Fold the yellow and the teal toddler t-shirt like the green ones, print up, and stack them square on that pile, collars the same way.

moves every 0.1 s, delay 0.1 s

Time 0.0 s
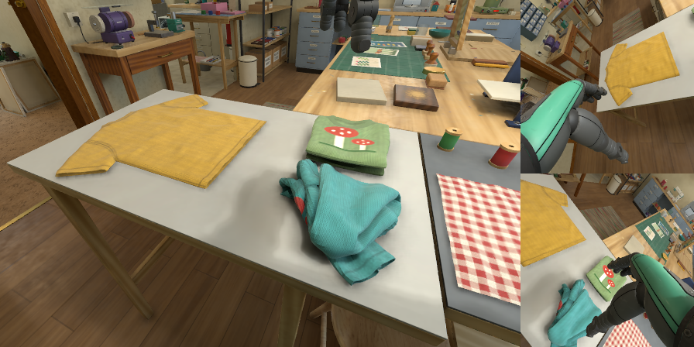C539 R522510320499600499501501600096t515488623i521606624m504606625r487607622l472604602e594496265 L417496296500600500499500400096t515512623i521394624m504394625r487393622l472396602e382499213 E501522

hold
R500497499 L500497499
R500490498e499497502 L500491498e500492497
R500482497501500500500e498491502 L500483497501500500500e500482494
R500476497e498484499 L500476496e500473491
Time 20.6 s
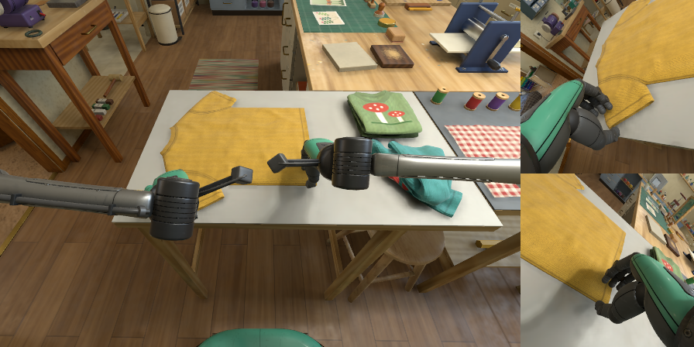C551 R529610336500599510499490599032t515523624i521570625m504571625r488572622l473573609e609545279 L462610316494599509552511415032t515477624i521430625m504429625r488429622l472427609e395544281 E500546

R500507500e499499502 L500508500
L500504500
hold
Lt501502501
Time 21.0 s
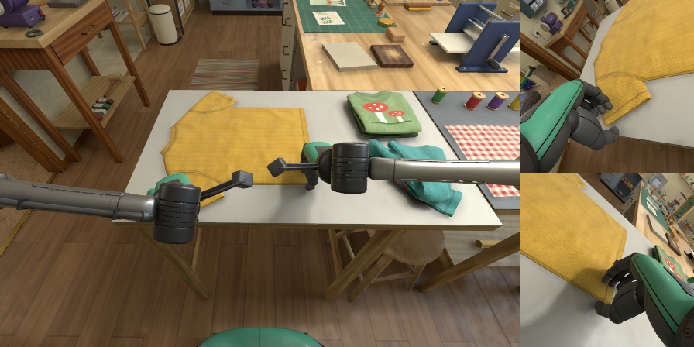C551 R529612336500599510499490599032t515524624i521570625m504571625r488572622l473573609e608545280 L462612316495599509552510415032t514476624i521430625m504429625r488429622l472427609e396546281 E500546

hold
Rt500501500i500498500m500497500r500497500l500497500 L499504501t501500501i500502500m500503500r500503500l500503500
R500501502t500504500i500496500m500495500r500495500l500495500 Lt501497501i500504500m500505500r500505500l500505500
R500501503r500495500l500495500 L498504502r500505500l500505500
R500501504i500496500m500495500r500495500l500495500 L497504503t501496500i500504500m500505500r500505500l500505500e501497501
R500501504t500503500i500496500m500495500r500495500l500495500 L497504505500500501500t501495500i500504500m500505500r500505500l500505500
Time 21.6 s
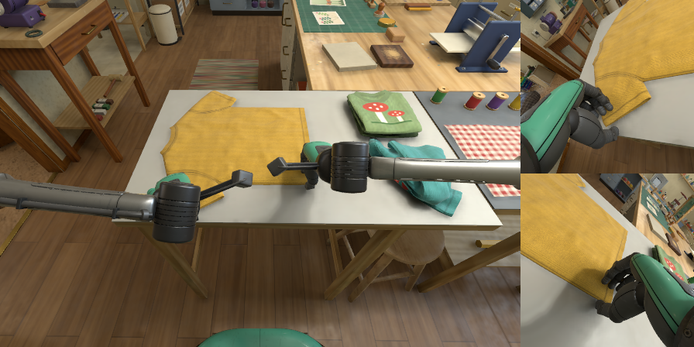C551 R529612337500599510499490599026t515526624i521567625m504567625r488567622l472569609e608545280 L462612317495599509552510415027t514475625i521433625m504433625r488433622l472431609e395545281 E500546

R500501504t500503500i500496500m500495500r500495500l500495500 L497504505t501493499i500504500m500505500r500505500l500505500
R499501504t500503500i500496500m500495500r500495500l500495500 L497504504t501493500i500504500m500505500r500505500l500505500
R499501504t500504500i500496500m500495500r500495500l500495500 L496504504t501493500i500504500m500505500r500505500l500505500
R499501504t500504500i500496500m500495500r500495500l500495500 L496504504i500504500m500505500r500505500l500505500
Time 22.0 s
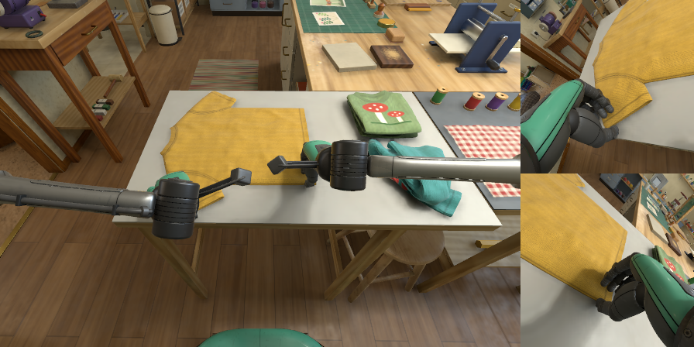C551 R529613338500599510499490599019t515528624i521563625m504561625r488562622l472563609e608545280 L461612318495600509552510415020t515473625i521437625m504439625r488439622l472437609e395544281 E500546

R500501504t500504500i500496500m500495500r500495500l500495500 L496504504t500493499i500504500m500505500r500505500l500505500
R500501504t500504500i500495500m500495500r500494500l500495500 Lt500492499i500505500m500505500r500505500l500505500
R500501504t500505500i500495500m500495500r500494500l500495500 L497504504t500492499i500505500m500505500r500505500l501505500
R500501504t500505500i500495500m500495500r500494500l500495500 L497503503i500505500m500505500r500505500l501505500
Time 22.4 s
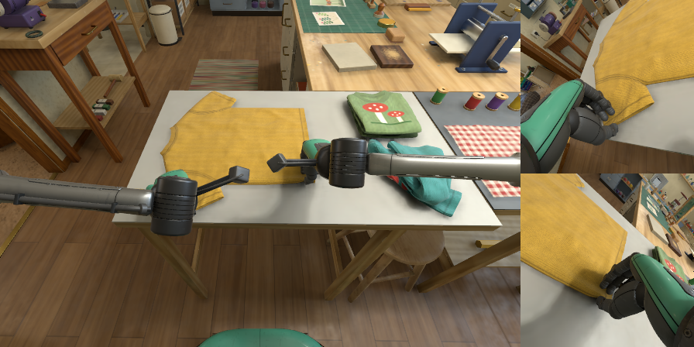C551 R529613339500599510499490599010t515532624i521558625m504555625r488555622l472557609e607545281 L461612319495600509552510415010t515469625i521442625m504445625r488445622l472443609e395544280 E500546

Rt500505500i500495500m500495500r500494500l500495500 L497503503t500494500i500505500m500505500r500505500l500505500
Rt500505500i500495500m500494500l500495500 Lt500494500i500505500m500505500r500505500l500505500
Rt500505500i500495499 Lt500493500i500505500m500505500
Rt500506500i500494499 Lt500492500i500506499
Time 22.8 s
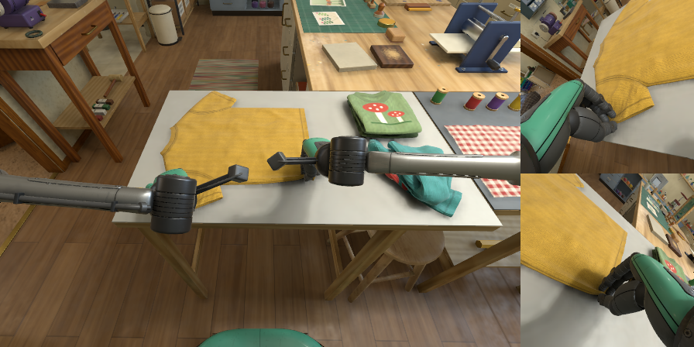C551 R529613340500599510499490599000t515537625i521552626m504550626r487548622l472551609e607545281 L460612320495599509552510415000t515464625i521448626m504451626r487451622l472449609e395544280 E500546

Rt500507500 Lt500491499
Rt501511497m500496498 Lt500491499m500501499
Rt503527488i498485494m501491495 Lt501487496i499505498m500503498
Rt505541477i497477489m501487492 Lt503472487i498514494m501508495
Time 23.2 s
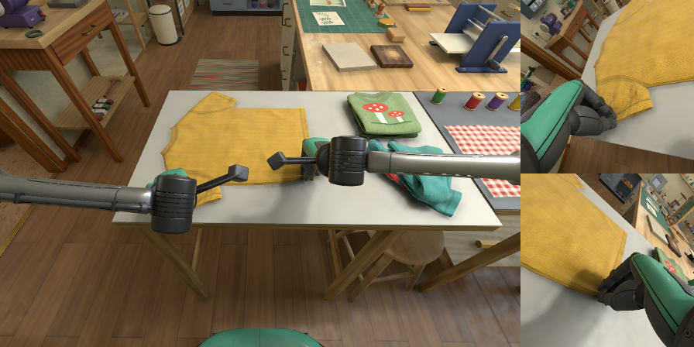C551 R529613340500599511499489599000t515538626i522551626m504549627r488547622l472549609e607545281 L460612320495599509552511415000t515461626i521451625m504453626r488453622l472451609e395544280 E500546

Rt506544473i496475487m502486491 Lt506457476i497523488m501512493
Rt506543474 Lt507456474i497526486m501512493
Lt507458475i496526486
hold
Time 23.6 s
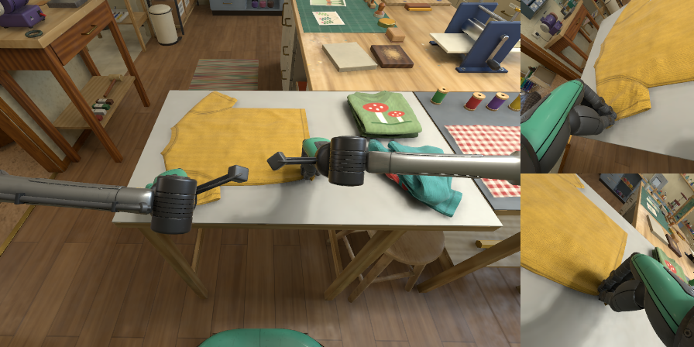C551 R529613340500599510499490599000t515540625i522550626m504548626r488547622l472549609e607545281 L460612320495599509552511415000t514455624i522450626m505454625r488453622l472451609e395544280 E500546

Ri496476487m502487492
L500501500
R500499500499500500500 L500498500499501500500
R500497501498500500500 L500493501498503499500
R500494502496500500500 L499486503498504499500
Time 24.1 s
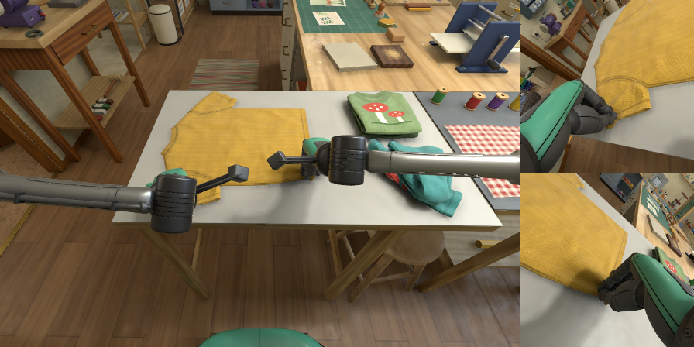C551 R529612340500600509499491600000t514541624i522549625m504549626r488547622l472549609e607545280 L460612320495600508551510415000t514453624i522450625m505454625r488453622l472451609e395544280 E500546

R500491502494500499500 L499481505497506498500
R500489503493500499500 L500478507497507498500
R500489504493500500500 L500477510496508498500
R500490505493500500500 L500478512496508498500
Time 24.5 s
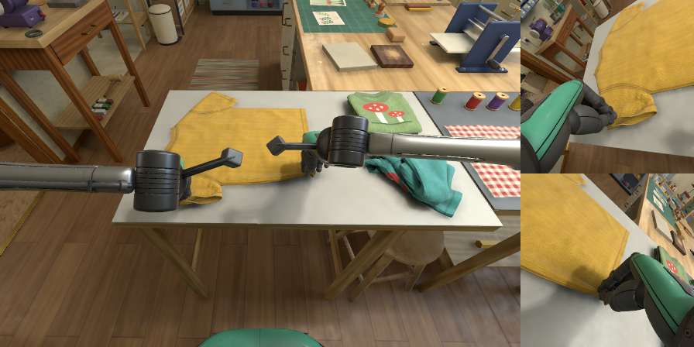C551 R529609340500600501499499600000t514541624i522549625m504549626r488547622l472549609e607543282 L460604322498600505544505410000t514453624i522450625m505454625r488453622l472451609e391540277 E500546

R500491506493500500500 L500480514496507498500
R500491507492500500500 L500482516497507498500e496488496
R500491508493500500500 L500482519497507499500
R500492508493500500500 L500484522496507499500
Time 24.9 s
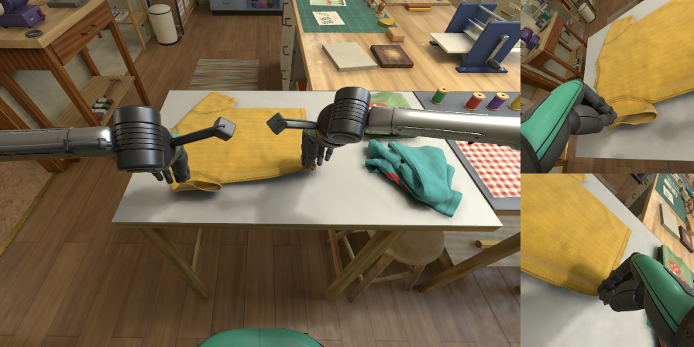C551 R529605343500600491499509600000t514541624i522549625m504549626r488547622l472549609e605540283 L460596328500600499534499406000t514453624i522450626m505454625r488453622l472451609e389536275 E500546

R500494508493500500500 L500486523496507499500
R500495509493500499500 L500489523497508499500
R500495509494500499500 L500491523497507499500
R500496509494500500500 L500492524497507499500
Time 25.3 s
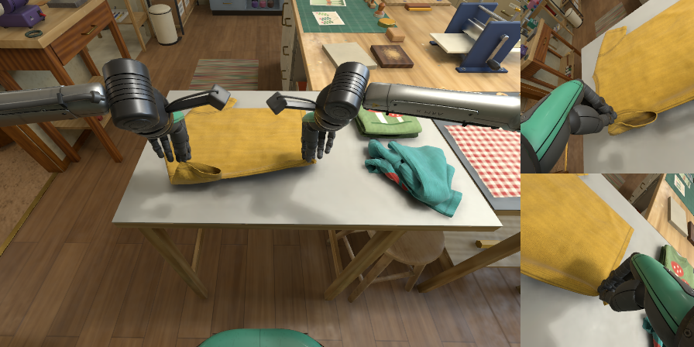C551 R529603346501598481499519598000t514542624i522549625m504549626r488547622l472549609e602539286 L460591337501600494524493403000t514453624i522450626m505454625r488453622l472451609e389533275 E500546

R500496509494500500500 L500492524497506499500
R500497509494500500500 L500494523497506499500e508495508
R500498508495500500500 L500496521497505499500
R500499507496500500500 L500497517498504500500
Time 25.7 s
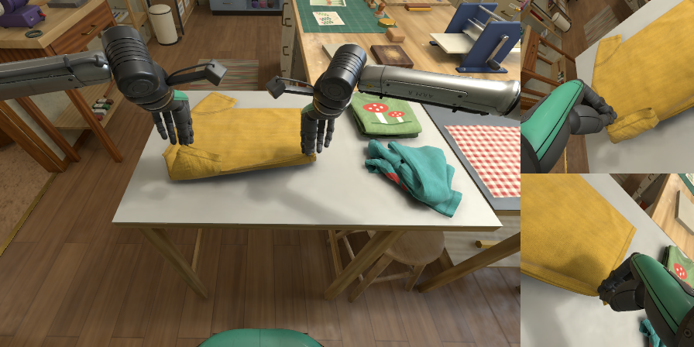C551 R529602349500596473499527596000t514542624i522549625m504549626r488547622l472549609e599538289 L460588346502599488515488402000t514453624i522450626m505454625r488453622l472451609e392532278 E500546

R500499504497500500500 L500499512499503500500
R500499502 L500499507
L500500502
hold
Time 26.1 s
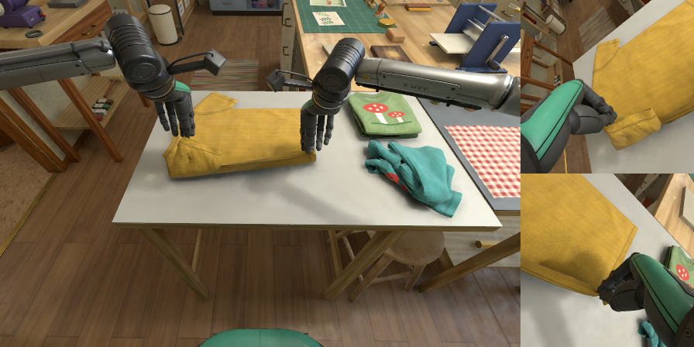C551 R529601351500595469499531595000t514542624i522549625m504549626r488547622l472549609e597538290 L460588350502599486512486402000t514453624i522450626m505454625r488453622l472451609e394531280 E500546

hold
hold
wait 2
R500500502499500500500 L500500504499502500500
R500500503497500500500 L500500509498503500500
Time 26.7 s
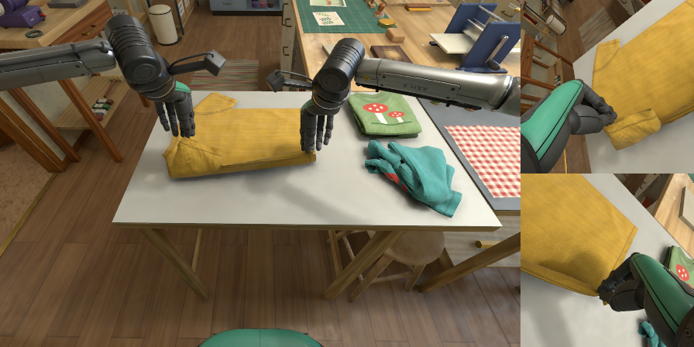C551 R529602351500595470499530595000t514542624i522549625m504549626r488547622l472549609e597538290 L460588350502599486512486402000t514453624i522450626m505454625r488453622l472451609e394531280 E500546

R500500506496500500500 L500500515498504500500
R500501507495500500500 L500501519498504500500
R500501509495500500500 L500503522497505500500
R500502509494500500500 L501504524497506500500
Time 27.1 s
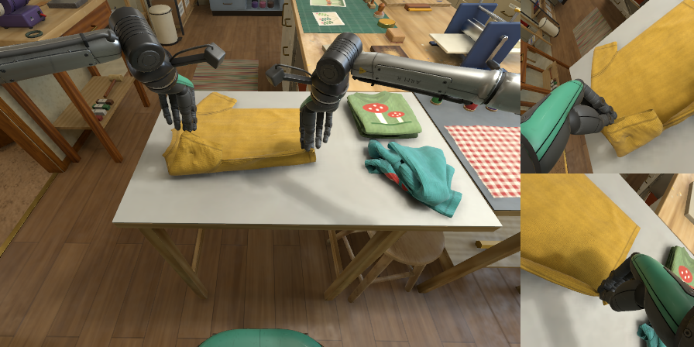C551 R529602353500593464499536593000t514542624i522549625m504549626r488547622l472549609e594538292 L460588357501599483506483402000t514453624i522450626m505454625r488453622l472451609e397532283 E500546

R500502509494500500500 L501504524497507500500
R500503509494500499500 L500506523497507500500
R500503509494500499500 L500508523497507500500e517501513
R500504509493500500500 L500510523497507500500
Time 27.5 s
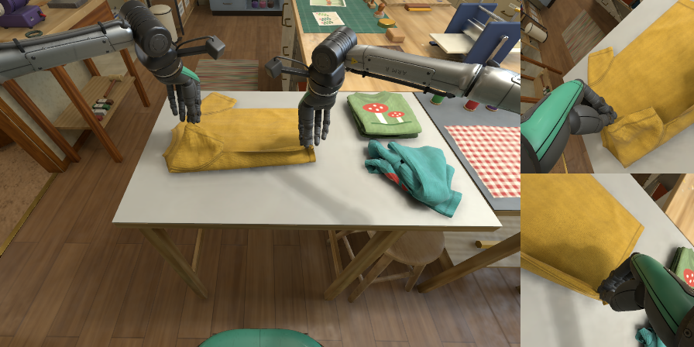C551 R529603357501590456499544590000t514543624i522549625m504550626r488547622l472549609e589539294 L460591366499597477496477403000t514453624i522450626m505454625r488453622l472451609e403533288 E500546

R500505508493500500500 L500512523497507500500
R500506508493500500500 L501514521497507500500
R500507507493500500500 L501516518496507501500
R500508506493500500500 L501517516496507501500
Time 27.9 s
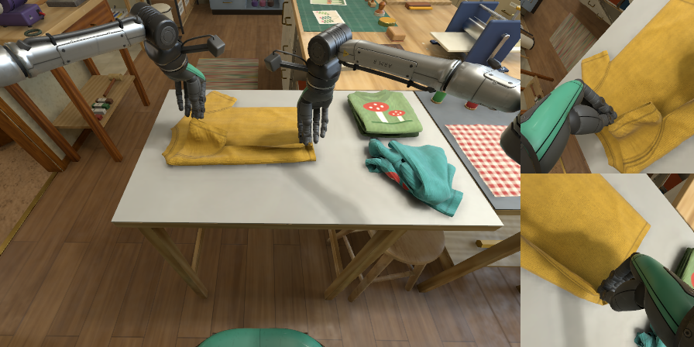C551 R529604359501585447499553585000t514543624i522549625m504550626r488547622l472549609e582540297 L460596374496596472486472405000t514453624i522450626m505454625r488453622l472451609e411534293 E500546

R500508505493500500500 L500519513497508501500
R500510505493500500500 L500520511497508501500t507462476
R500509504493500499500 L500520509497507501500
R499509502494500499500 L501518507497506501500
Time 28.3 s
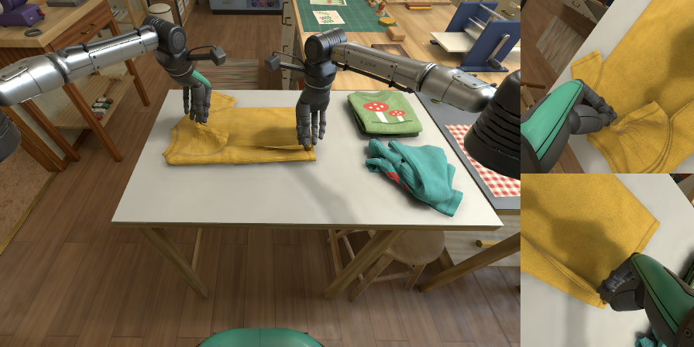C551 R529608361500579438499562579000t514543624i522549625m504550626r488547622l472549609e574542299 L460604379492594467476466409000t514451623i522450626m505455625r488453622l472451609e420539297 E500546

R500507501495500500500 L501515505498505501500
R500505500497500500500 L501511503498504501500
R500502500498500500500 L500506501
hold
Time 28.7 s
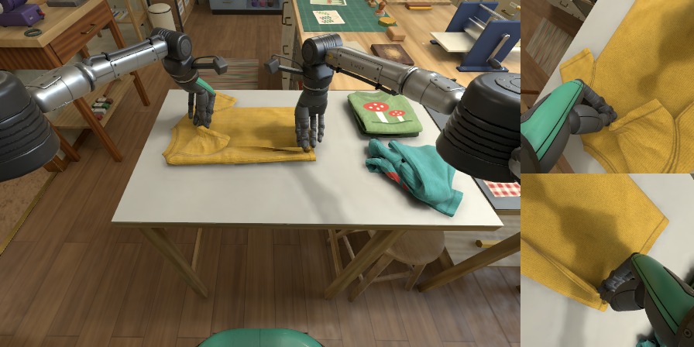C551 R529610362501575434499566575000t514543624i522549625m504550627r488547622l472549609e567544301 L460610381488593464471462412000t514451623i523450626m505455625r488453622l472451609e429543299 E500546

R500500500
hold
hold
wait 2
L500499500
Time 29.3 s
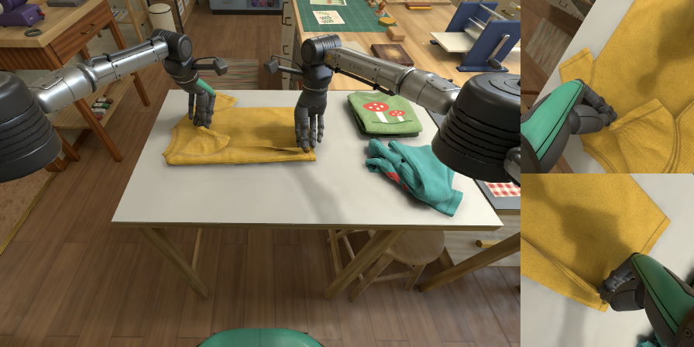C551 R529610362501574433499567574000t514543624i522549625m504550627r488547622l472549609e566544301 L460610381488593464471462412000t514451623i523450626m505455625r488453622l472451609e429543299 E500546

hold
hold
L500499500
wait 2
L500500501501500500500
L500500503502500499500
L499500504504500499500
L499499505505500498500
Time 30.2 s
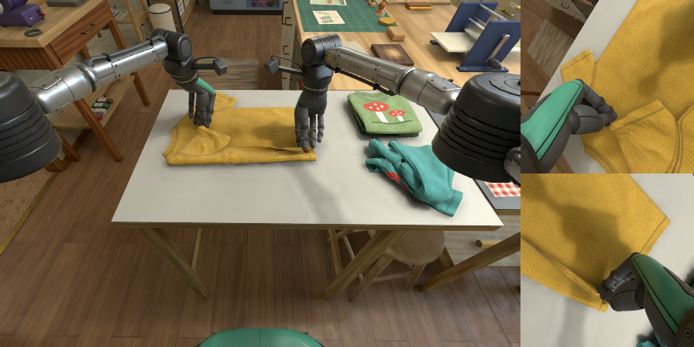C551 R529610362501574433499567574000t514543624i522549625m504550627r488547622l472549609e566544301 L460610382489593466470464411000t514451623i523450626m505455625r488453622l472451609e429543299 E500546

L499500505505500498500
L500500506505500498500
L500500505505500499500
L500500504504500499500
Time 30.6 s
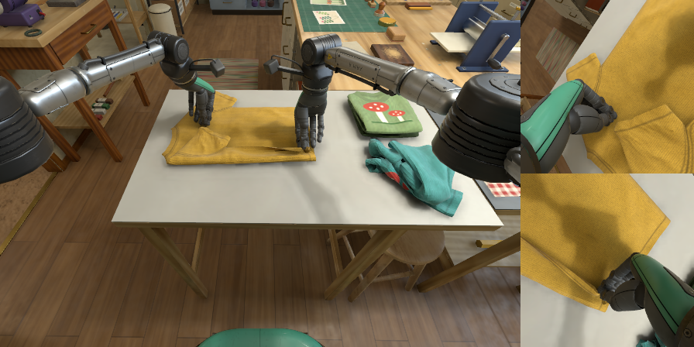C551 R529610362501574433499567574000t514543624i522549625m504550627r488547622l472549609e566544301 L460610385491596473470472409000t514451623i523450626m505455625r488453622l472451609e426543298 E500546

Lt501505501i498500500m499495501r500496500l500498500
Lt501506501l500496500
Lt500506500i499500500
Lt499504500r500499500
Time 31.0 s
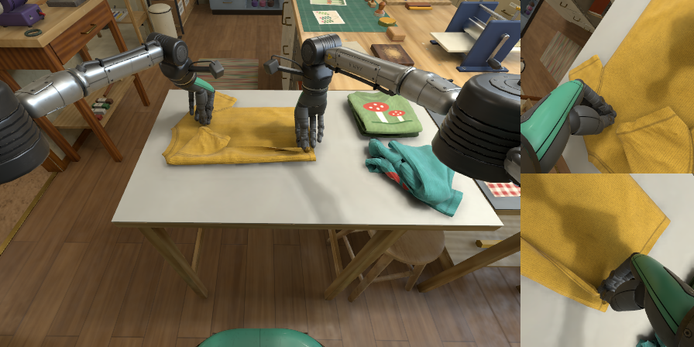C551 R529610362501574433499567574000t514543624i522549625m504550627r488547622l472549609e566544301 L459610385492597476470474408000t515454624i521447626m504454624r488450622l472449609e425544298 E500546

Lt500498498i500504499m499497501
Lt500499499i500503499m499496501
Lt500501499i500502499
R500499500t507535480i497480490m501487493r500501500l500502500 Lt500503500i500501500m499494502r500499500l500498500
R500498500t504517491i499495496m500499496r499508500l499508501 L500499500t500509501i501493501m498489503r500493500l499493501
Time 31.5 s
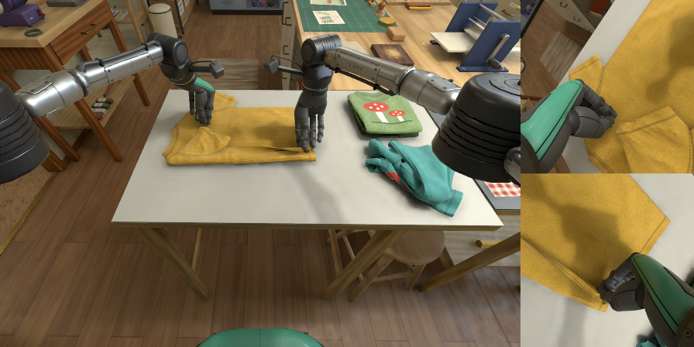C551 R529610362501574433499567574000t514543624i522549625m504550627r488547622l472549609e566544301 L459610385492597476470474408000t514456623i522449626m503452624r488449622l472447609e425544298 E500546

R500497501t502493499i500510500m500511498r500515500l499514501 L500498501t500515500i501485501m499487501r500486500l500488500
R500496501t501483501i501516501m499515500r500517500l500515500 L500498502t501516500i501483501m500486500r500489500l500486500
R500496502t501479502i499517500m500515499 Lt500511500i500488499m501489500r500491500
R500497502t500486502i499511500m500509500r500507500l501507499 L500499501i499494499m501494500r500495500
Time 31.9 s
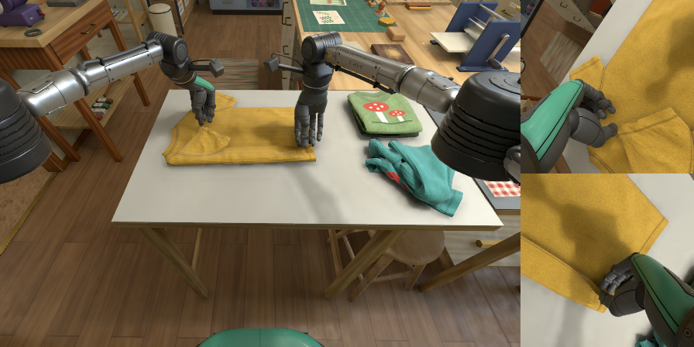C551 R529609362501574433499567574011t515535623i522560626m504562626r487563622l471563610e565544301 L459610386492597476470474408020t514471623i523436627m502437626r488437622l472434609e426544298 E500546

R500497502501500500500t500495501i499504500m500503500l501504500 L500499501501500499500t500501501
Rt500501500i499500500 L500498502502500499500
R500498502502500500500i500499500m500499500
R500498502t500501500 L501498502502500500500i500501500
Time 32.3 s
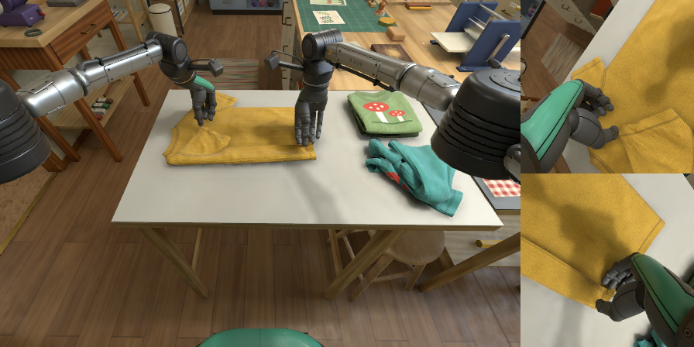C551 R529609363501575434499566575026t515527624i521567626m504567626r487567622l473568609e565543301 L459609387493597477469476408026t514474624i522433626m503433626r487433622l472431609e426544298 E500546

R500497503502500500500 L501498502502500499500t501499500i499501499m501501499
R500498503 L501498502502500499500
R500498502 L501499501502500499500m501500500
hold
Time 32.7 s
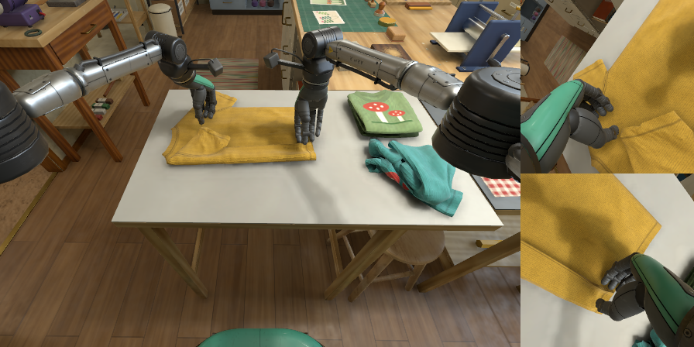C551 R529608364501576436499564576025t515527625i521567625m504567625r487567622l473568609e565543301 L460609388493598480469478407024t515473624i521434625m504434625r487433622l472431609e425544298 E500546

L499500500
hold
hold
hold
R500495502503500500500t500497500i500502500m500503500r500503500l500503500 L501493502501501500500t500503500i500496500m500497500r500496500l500496500e501494501
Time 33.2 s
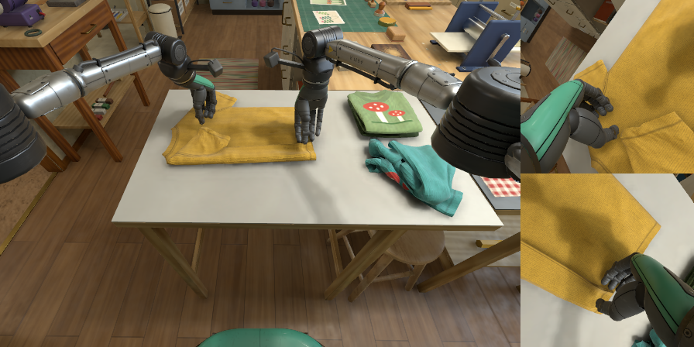C551 R529608364501576436499564576025t515527625i521567625m504567625r487567622l473568609e565543301 L460609388494598480469479407025t515473624i521434625m504433625r487433622l472431609e424544298 E500546

R500489505506500500500t500494500i500505500m500506500r500506500l500506500 L502486504502502500500t500506500i500494500m500494500r500494500l500494500e501491501
R501482508510500500500i500505500 L503477506504503499500t500505500
R501478510512500500500 L503473507504504498500
R501474512515500500500 L503470508504504498500
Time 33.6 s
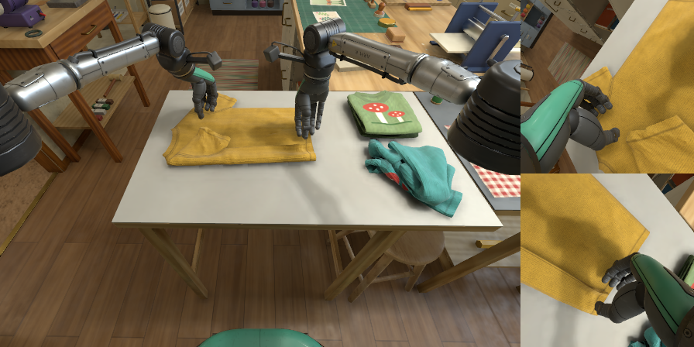C551 R529603367501582443499557582035t515522625i521571625m504572625r487573622l473574609e569541301 L461603390494599484466483407035t515478624i521428625m504428625r487428622l472426609e424541298 E500546

R501473513516500501500 L503471507504504498500
R501474513517500501500 L503472506504504498500
R501474513517500500500 L503473505503504499500
R501474513517500500500 L503475504503503499500
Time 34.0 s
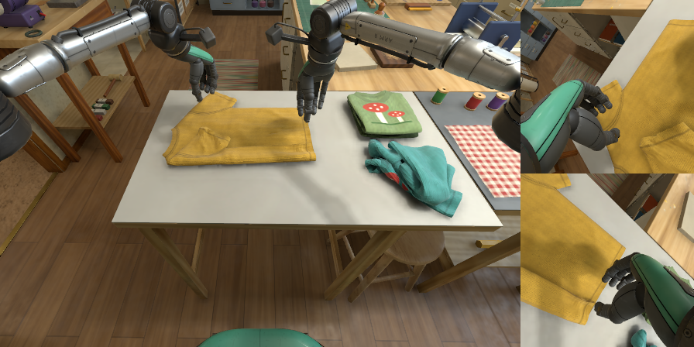C551 R530593374501593464499536593036t515521625i521572625m504572625r487573622l473574609e578535299 L462592393496599490460489409036t515478624i521428625m504427625r487427622l472425609e423538298 E500546

R501476512516500500500 L503477504503503499500
R500478511515500501500 L501482503502503499500
R500482509514500501500 L502485502502504499500
R501486508511500501500 L501490501502503499500
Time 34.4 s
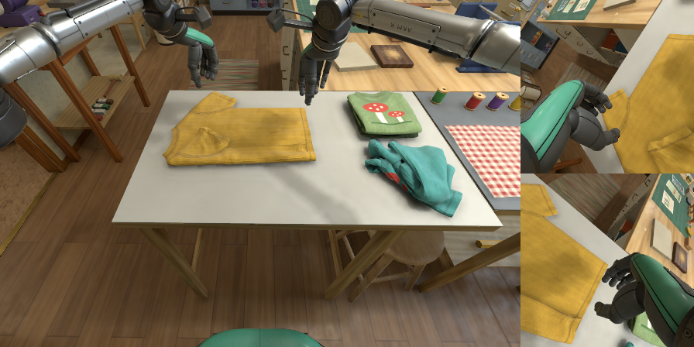C551 R530584379500599485499515599036t515521625i521572625m504572625r487573622l473574609e584532297 L463583395497600493456493410036t515478624i521428625m504427625r487427622l472425609e424535298 E500546

R500490505508500500500 L500493501
R500495503 L500497500
hold
R500500500
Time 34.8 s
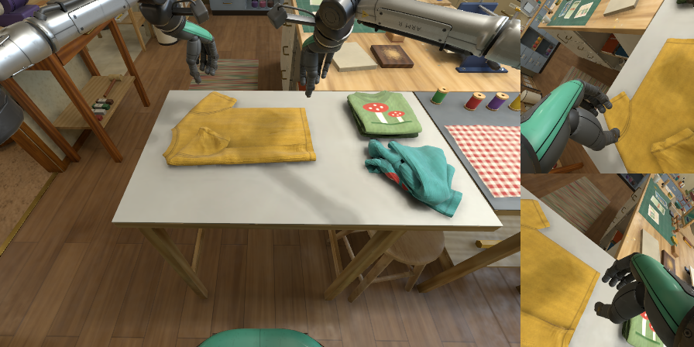C551 R530581382500600495499505600036t515521625i521572625m504572625r487573622l473574609e587530296 L463581395497600495454494411036t515478624i521428625m504427625r487427622l472425609e423534298 E500546

hold
hold
B504500500
B511500500
L500500501 B520500501
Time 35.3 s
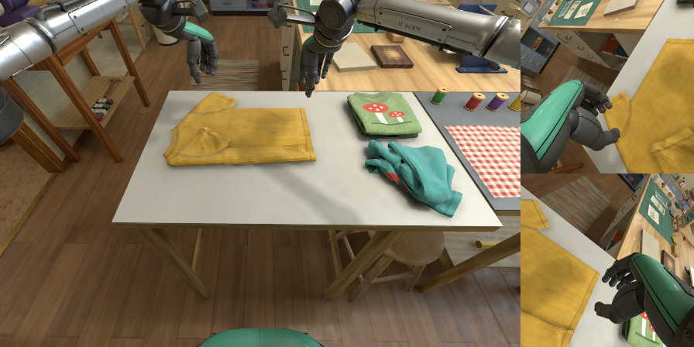C551 R530580382500600495499505600036t515521625i521572625m504572625r487573622l473574609e587530296 L463580395497600495454495411036t515478624i521428625m504427625r487427622l472425609e423534298 E500546

B526500501
B531500501
B532500501
B531500501
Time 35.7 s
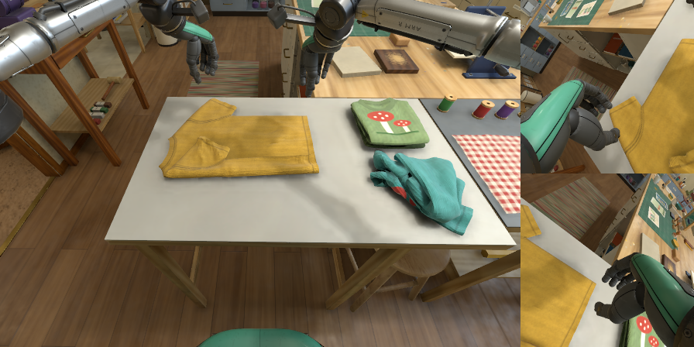C551 R530581382500600494499506600036t515521625i521572625m504572625r487573622l473574609e587530294 L463581395497600495454494411036t515478624i521428625m504427625r487427622l472425609e423534296 E500546

B527500501
R500498498 B522500501
B515500501
hold
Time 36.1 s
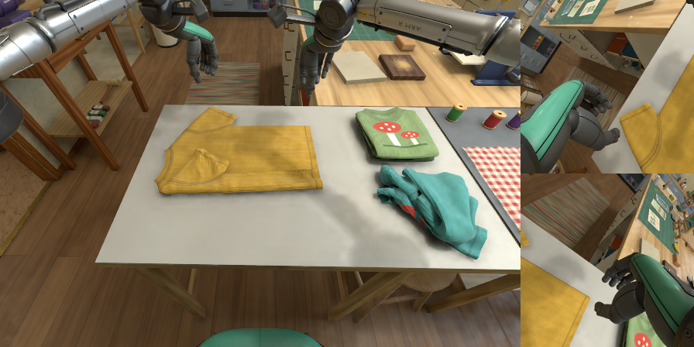C551 R530581382500600494499506600036t515521625i521572625m504572625r487573622l473574609e587530294 L463581395497600495454494411036t515478624i521428625m504427625r487427622l472425609e423534297 E500546

hold
hold
hold
hold
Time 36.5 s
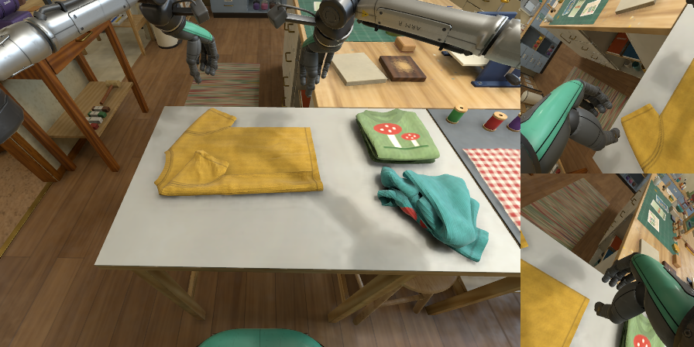C551 R530580382500600495499505600036t515521625i521572625m504572625r487573622l473574609e587530296 L463580395497600495454494411036t515478624i521428625m504427625r487427622l472425609e423534299 E500546

hold
hold
hold
hold
